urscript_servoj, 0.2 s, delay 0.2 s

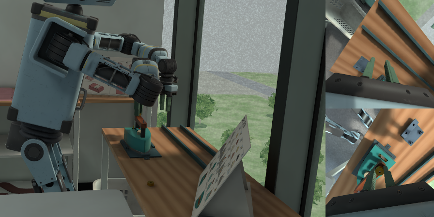R joints 78 10 -81 110 68 -102 125, 327 23 952, 1 0 -100, 50 87 0, 22. L joints 99 41 -101 99 85 -77 -84, 471 209 933, 0 0 -100, 60 -80 0, 28. Torso joints 497. Base. Camera 161 -1873 1394, 14 97 -21, 99 -13 6
servoj([1.3643, 0.1772, -1.4120, 1.9177, 1.1899, -1.7799, 2.1885]) # right
rq_move(203) # right
servoj([1.7195, 0.7157, -1.7707, 1.7274, 1.4779, -1.3379, -1.4715]) # left
rq_move(189) # left
set_torso([0.497])
set_base([0.000, 0.000, 0.0000])

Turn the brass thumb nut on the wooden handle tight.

servoj([1.3269, 0.1681, -1.3790, 1.9160, 1.1615, -1.8184, 2.6704]) # right
rq_move(169) # right
servoj([1.7204, 0.7157, -1.7703, 1.7280, 1.4779, -1.3385, -1.4711]) # left
set_base([0.000, 0.000, 0.0002])
